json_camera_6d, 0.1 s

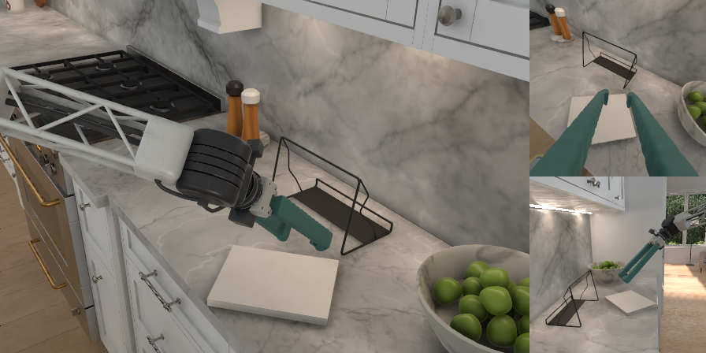R 76 117 1143, 36 31 88, 89 18 -43, 61. Camera 797, 1 -88 -48
{"arm": {"position": [0.076, 0.117, 1.143], "rotation": [0.296, -0.932, 0.212, 0.885, 0.184, -0.427], "gripper": 0.061}}

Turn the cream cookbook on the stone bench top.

{"arm": {"position": [0.064, 0.152, 1.171], "rotation": [0.405, -0.863, 0.301, 0.854, 0.239, -0.463], "gripper": 0.101}}
